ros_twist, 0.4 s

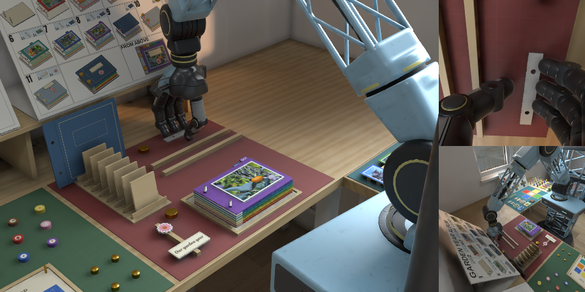R 745 -23 24, 0 0 -100, 99 12 0, 27, tips 0 -9 176, 30 41 178, 0 41 178, -30 40 178. Camera -335 735 747, 68 -54 -50, -62 -78 0

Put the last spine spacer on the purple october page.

twist: {linear: {x: 0.000, y: 0.000, z: 0.000}, angular: {x: 0.00, y: 0.00, z: 0.00}}
gripper: {position: 0.020}
thumb: {thumb_x: 0.000, thumb_y: 0.000, thumb_z: 0.000}
index: {index_x: 0.000, index_y: -0.014, index_z: 0.000}
middle: {middle_x: 0.000, middle_y: -0.013, middle_z: 0.000}
ring: {ring_x: 0.000, ring_y: -0.014, ring_z: 0.000}
